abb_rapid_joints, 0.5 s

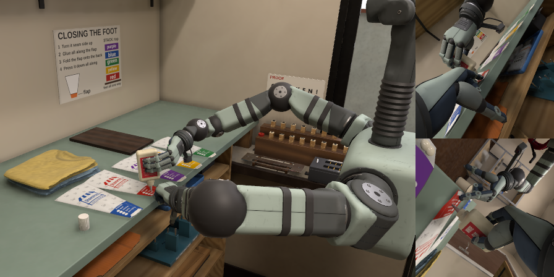R joints 111 9 32 66 -46 -22 -132, 625 85 880, 71 65 -28, -67 74 2, 23, tips 12 18 105, 18 54 106, 3 53 106, -11 53 103. L joints 113 49 47 119 -1 31 -75, 556 108 784, 44 -25 -86, -74 44 -51, 61, tips 12 10 103, 13 -89 104, 5 -37 63, -9 -34 55. Torso joints 532. Base. Camera 77 902 1331, 39 -85 -35, -90 -43 4
T_ROB_R: MoveAbsJ [110.8,9.3,32.4,66.2,-46.5,-21.9,-132.2], vmax, fine, tool0;
T_ROB_R: g_MoveTo 23.4;
T_ROB_R: Set_thumb [12.0,17.7,104.9];
T_ROB_R: Set_index [18.1,53.9,106.2];
T_ROB_R: Set_middle [2.8,53.4,105.6];
T_ROB_R: Set_ring [-10.6,52.5,102.5];
T_ROB_L: MoveAbsJ [113.0,49.5,47.2,119.0,-1.4,30.6,-74.8], vmax, fine, tool0;
T_ROB_L: g_MoveTo 60.7;
T_ROB_L: Set_thumb [12.3,10.4,103.3];
T_ROB_L: Set_index [12.7,-89.1,103.8];
T_ROB_L: Set_middle [4.8,-36.7,62.9];
T_ROB_L: Set_ring [-8.7,-33.8,55.4];
Set_torso [532.0];
Set_base [0.0,0.0,0.0];

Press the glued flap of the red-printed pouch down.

T_ROB_R: MoveAbsJ [110.7,9.3,32.4,66.1,-46.4,-21.9,-132.3], vmax, fine, tool0;
T_ROB_R: g_MoveTo 8.1;
T_ROB_R: Set_thumb [12.5,32.6,101.9];
T_ROB_R: Set_index [17.8,46.8,104.5];
T_ROB_R: Set_middle [3.0,49.4,104.5];
T_ROB_R: Set_ring [-10.2,50.5,101.9];
T_ROB_L: MoveAbsJ [114.4,49.7,47.3,119.5,0.1,30.4,-73.7], vmax, fine, tool0;
T_ROB_L: g_MoveTo 59.1;
T_ROB_L: Set_thumb [12.7,9.8,103.5];
T_ROB_L: Set_index [12.7,-89.1,104.0];
T_ROB_L: Set_middle [4.8,-36.7,62.8];
T_ROB_L: Set_ring [-8.7,-33.5,55.7];
Set_base [0.0,0.1,0.0];
